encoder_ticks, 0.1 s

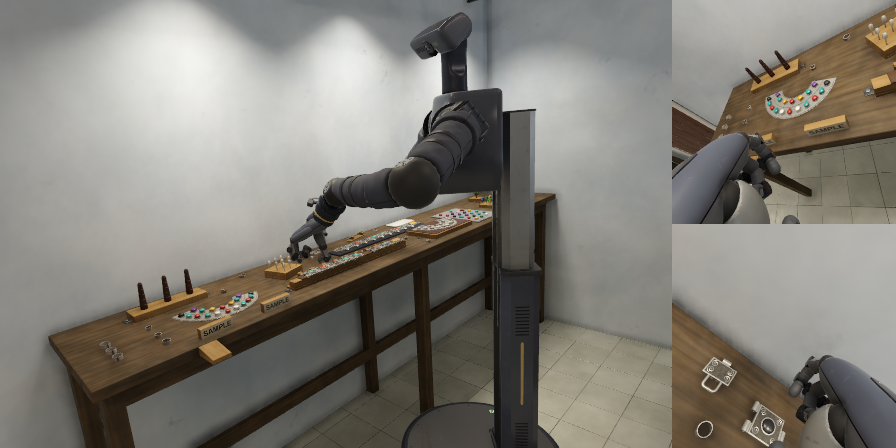R joints 27 49 -37 88 21 -70 67, 572 -419 74, 0 0 -100, 78 -62 0, 30, tips 16 16 107, 16 78 108, 7 44 74, -10 40 66, -21 39 60. L joints 55 66 -76 125 37 -60 58, 469 229 166, 0 0 -100, -98 20 0, 28, tips 16 -17 107, 17 -77 108, 6 -44 74, -10 -40 66, -21 -39 60. Torso joints 839. Base. Camera 228 1330 521, 14 -97 -22, -99 -13 -9
2359,2604,1631,3053,2282,1249,2812,30,16,16,107,16,78,108,7,44,74,-10,40,66,-21,39,60,2671,2800,1183,3476,2471,1365,2708,28,16,-17,107,17,-77,108,6,-44,74,-10,-40,66,-21,-39,60,839,0,0,2048

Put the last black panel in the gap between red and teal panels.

2343,2588,1630,2984,2262,1308,2814,30,15,16,107,16,79,108,7,43,74,-10,40,66,-21,39,60,2671,2800,1183,3475,2471,1366,2707,28,16,-17,106,17,-77,108,6,-44,74,-10,-40,66,-21,-39,60,839,0,0,2048
